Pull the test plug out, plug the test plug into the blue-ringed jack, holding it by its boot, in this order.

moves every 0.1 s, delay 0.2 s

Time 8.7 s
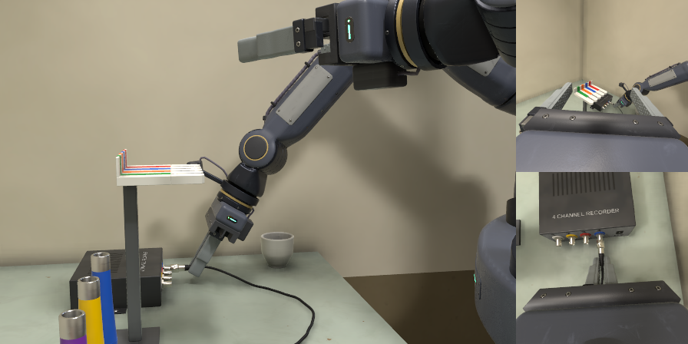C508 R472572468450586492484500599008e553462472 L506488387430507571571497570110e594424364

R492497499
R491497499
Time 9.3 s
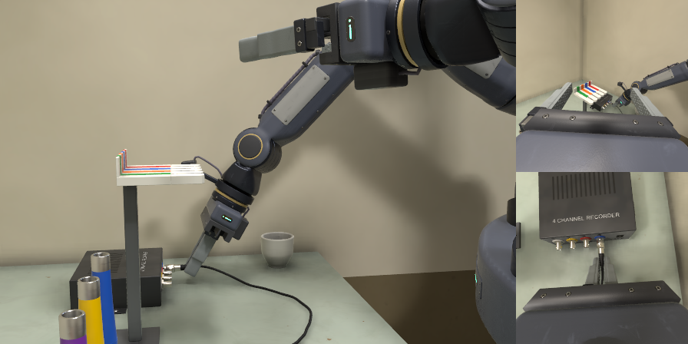C508 R470572468451587492484500599008e553464471 L507488387430507571571497570110e594424364

R502499501
R503499501
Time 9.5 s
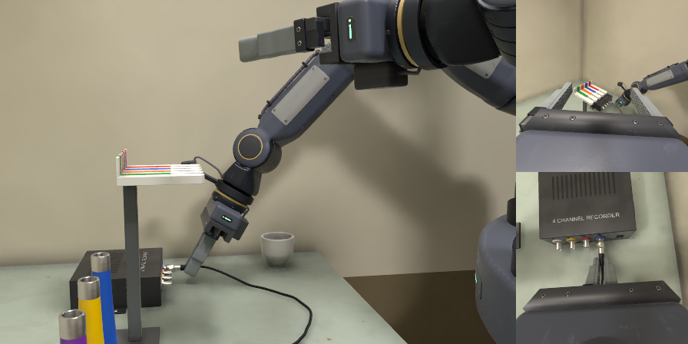C508 R470572468450586492484500599008e553463471 L507488387430507571571497570110e594424364

hold
hold
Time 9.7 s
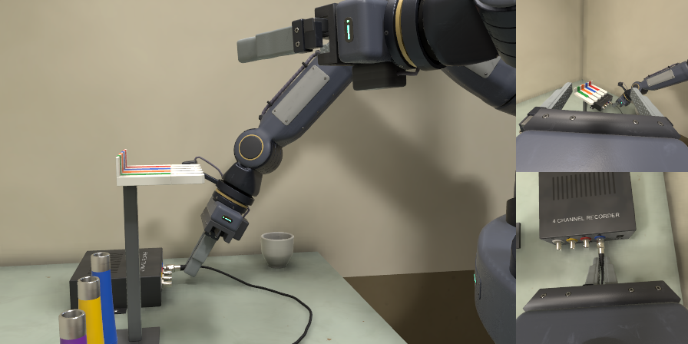C508 R470572468449586492484500599008e553463472 L506488387430507571571496570110e594424364

R503499500501500500522
hold
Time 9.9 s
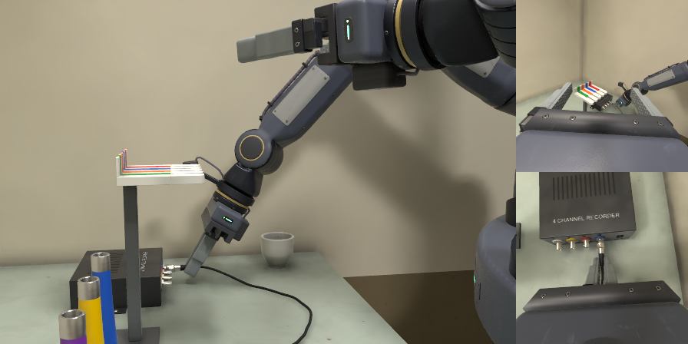C508 R470572468449586492484500599008e553463472 L506488387430507571571496570110e594424364

R503499500500500500500
hold
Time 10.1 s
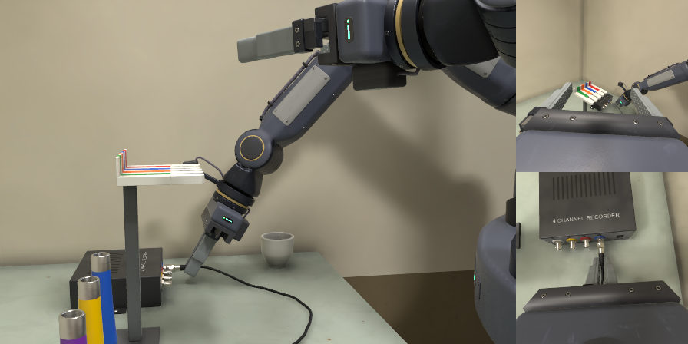C508 R470572468449586493484499599008e553463471 L506488387430507571571496570110e594424364

hold
R501499501
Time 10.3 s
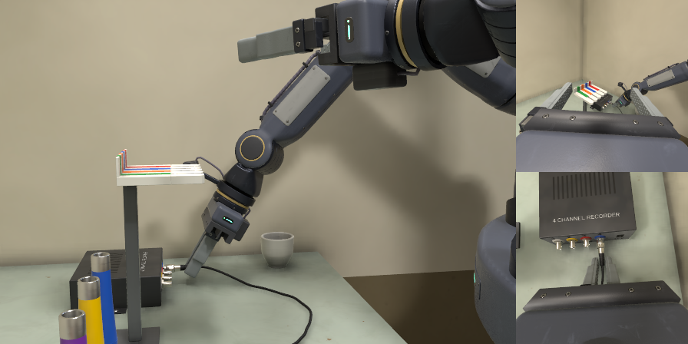C508 R471572468449586492484500599027e553463471 L507488387430507571571497570110e594424364

R501498501
R505491501
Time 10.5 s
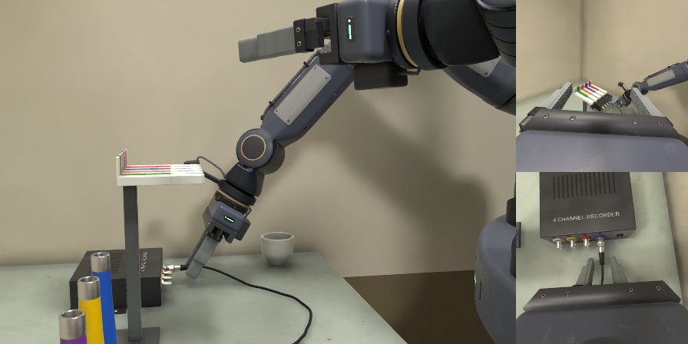C508 R471572468449586492484500599030e553463471 L507488387430507571571497570110e594424364

R510482501
R514470502
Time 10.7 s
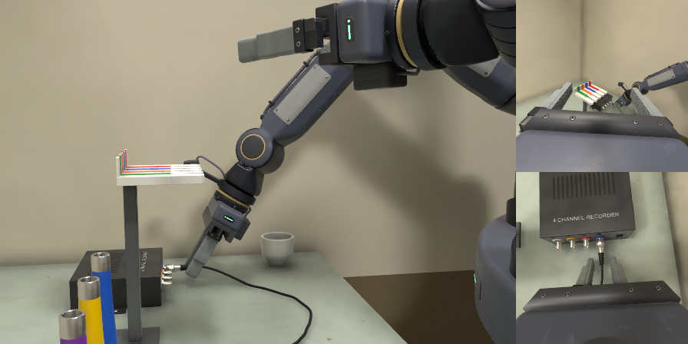C508 R471571468449586492484500599030e554462472 L506488387430507571571497570110e594424364

R518462503
R518462503
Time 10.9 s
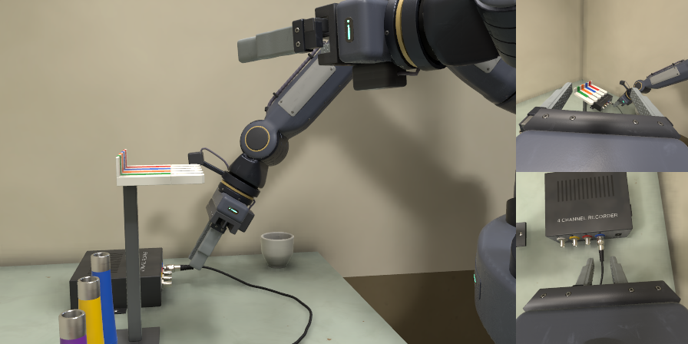C508 R474565468449586492484500599030e557457471 L506488387430507571571497570110e594424364

R515470502
R509481502
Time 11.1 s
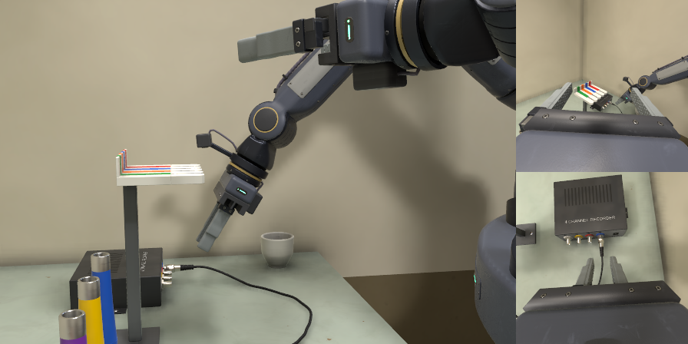C508 R478557469449586492484500599030e562450471 L507488387430507571571497570110e594424364

R505489502
R503495501
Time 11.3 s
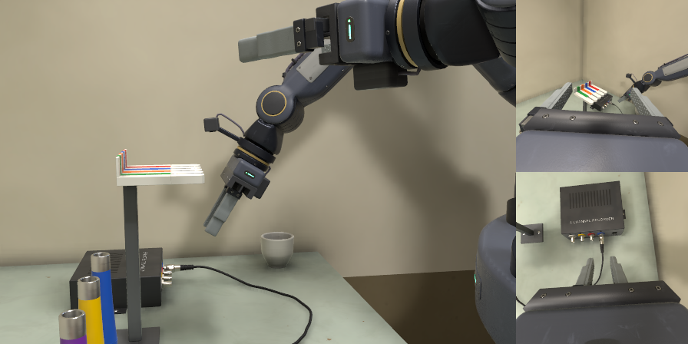C508 R480552469449586492484500599030e565447471 L506488387430507571571497570110e594424364

hold
hold
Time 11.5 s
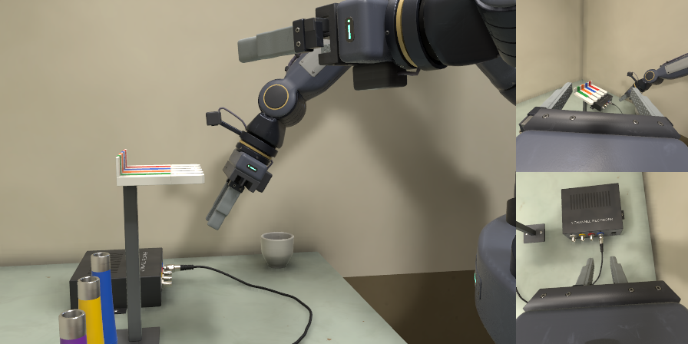C508 R480551470449586492484500599030e566446471 L506488387430507571571497570110e594424364

hold
hold
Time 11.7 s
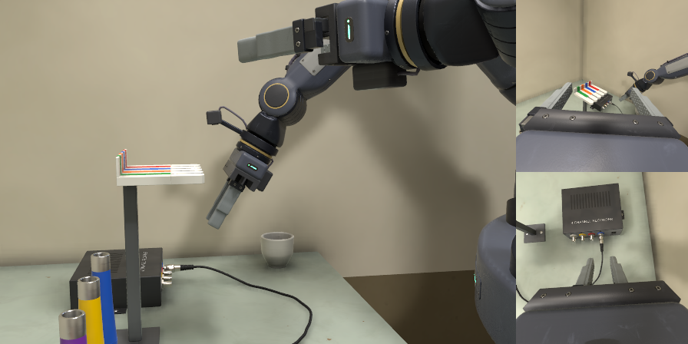C508 R480551470449586492484500599030e566446471 L506488387430507571571497570110e594424364

hold
hold
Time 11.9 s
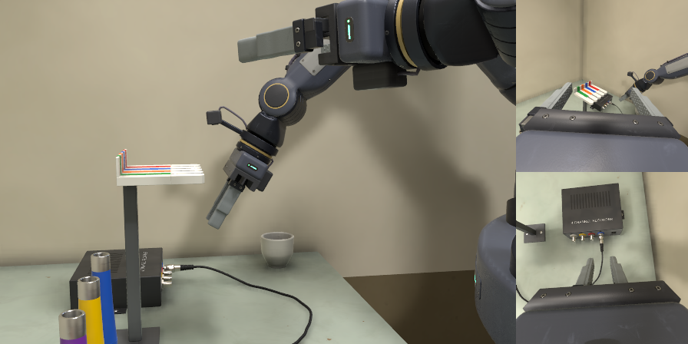C508 R480551470449586492484500599030e566446471 L506488387430507571571497570110e594424364

hold
hold
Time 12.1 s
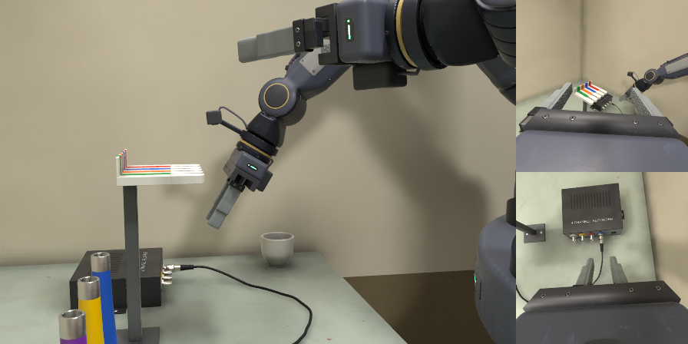C508 R480551470449586492484500599030e566446471 L506488387430507571571497570110e594424364

hold
hold
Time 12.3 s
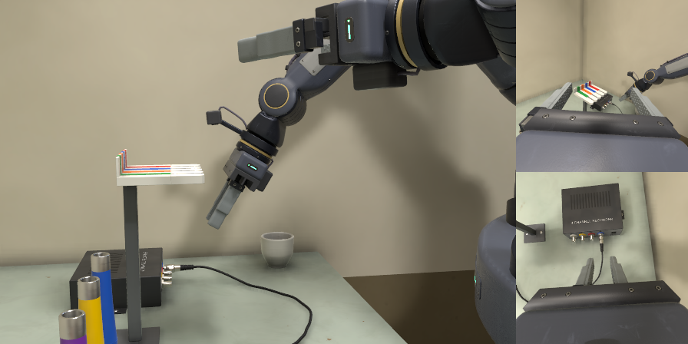C508 R480551470449586492484500599030e566446471 L506488387430507571571497570110e594424364

done
